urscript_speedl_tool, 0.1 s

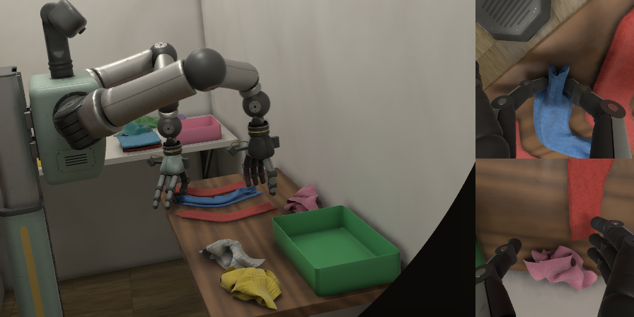R 19 585 1753, 0 100 0, -41 0 91, 89, tips 0 -54 145, 23 53 146, 0 53 147, -23 53 147. L -252 669 1954, 0 100 0, 47 0 88, 19, tips 0 21 143, 23 -94 136, 0 -16 144, -23 -97 134. Base. Camera 686, -3 27 96, 100 9 0

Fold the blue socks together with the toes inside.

speedl(in_tool([0.000, 0.000, 0.000, 0.00, 0.00, 0.00]), a=5) # right
rq_move(73) # right
set_thumb([0.000, 0.000, 0.000]) # right
set_index([0.000, 0.000, 0.000]) # right
set_middle([0.000, 0.000, 0.000]) # right
set_ring([0.000, 0.000, 0.000]) # right
speedl(in_tool([0.000, 0.000, 0.000, 0.00, 0.00, 0.00]), a=5) # left
rq_move(222) # left
set_thumb([0.000, 0.000, 0.000]) # left
set_index([0.000, 0.026, 0.016]) # left
set_middle([0.000, 0.000, 0.000]) # left
set_ring([0.000, 0.023, 0.011]) # left
set_base([0.000, 0.000, 0.00])
